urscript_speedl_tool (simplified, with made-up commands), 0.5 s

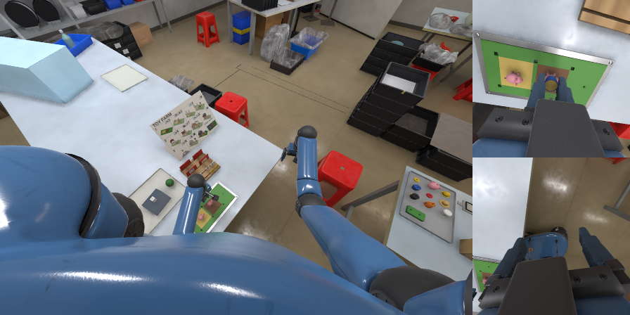R 310 753 451, 0 100 0, 97 0 -23, 94. L -175 858 271, -1 100 0, 62 0 79, 23. Base. Camera 951, 0 85 53, 100 0 0

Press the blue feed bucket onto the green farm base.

right: speedl(in_tool([0.000, 0.000, 0.000, 0.00, 0.00, 0.00]), a=5)
right: rq_move(0)
left: speedl(in_tool([-0.114, 0.037, 0.081, 0.01, 0.00, 0.02]), a=5)
left: rq_move(255)
set_base([0.000, 0.000, 0.000])
